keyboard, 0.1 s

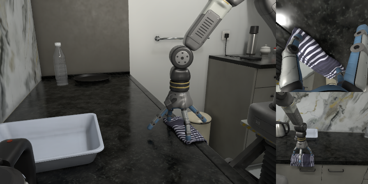R 127 301 611, 1 100 0, -25 0 97, 126, tips 0 -71 123, 96 0 108, 0 71 123, -96 0 108. Camera 1134, 0 28 96, 100 1 0

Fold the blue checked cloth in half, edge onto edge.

> a4 s2 x12
